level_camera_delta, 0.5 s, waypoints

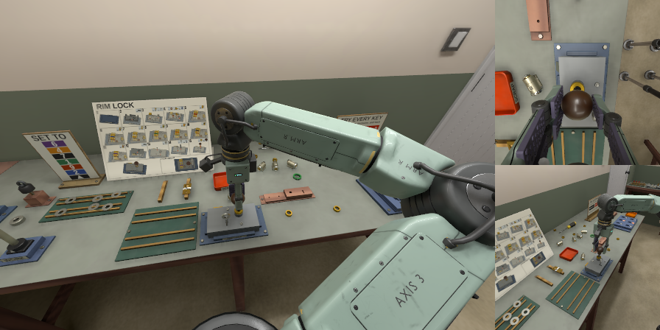R -27 379 338, 0 100 0, 15 0 -99, 39. Base. Camera 490, 0 61 79, 100 0 0

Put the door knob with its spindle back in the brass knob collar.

R500513500500500500481 B500500500
